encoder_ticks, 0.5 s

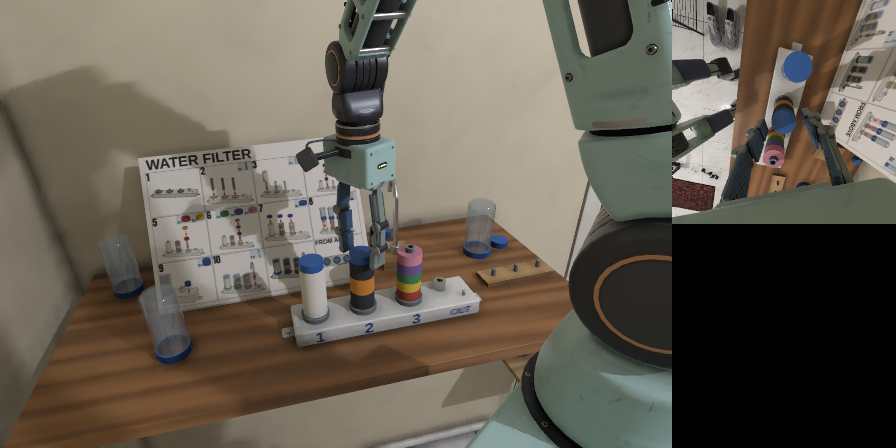R joints -9 17 -23 121 10 43 -108, 417 -78 1013, 0 0 -100, 100 -3 0, 60. Torso joints 414. Base. Camera 0 335 1367, 67 -58 -47, -68 -74 -5
1944,2241,1784,3428,2158,2542,816,60,414,0,0,2048

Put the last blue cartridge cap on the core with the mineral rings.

1966,2218,1772,3407,2142,2584,798,60,414,0,0,2048
